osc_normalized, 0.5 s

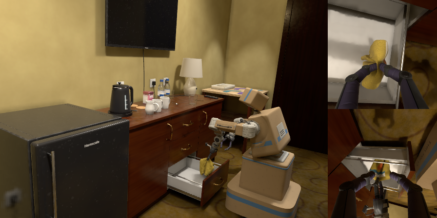R 447 -166 364, 26 51 -82, -97 14 -22, 33, tips 0 -25 146, 0 25 147. L 511 19 296, 38 -8 -92, 20 -97 16, 0, tips 0 0 144, 0 -17 145. Base. Camera -396 2066 1232, 56 -80 -22, -81 -58 5

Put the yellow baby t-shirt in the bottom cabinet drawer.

[0.000, 0.000, 0.000, 0.000, 0.000, 0.000, 0.48, 0.000, 0.000, 0.000, 0.000, 0.000, 0.000, 0.004, 0.215, -0.292, -0.049, -0.006, -0.010, 1.00, 0.000, 0.000, 0.000, 0.000, 0.000, 0.000, 0.000, 0.000, 0.000]
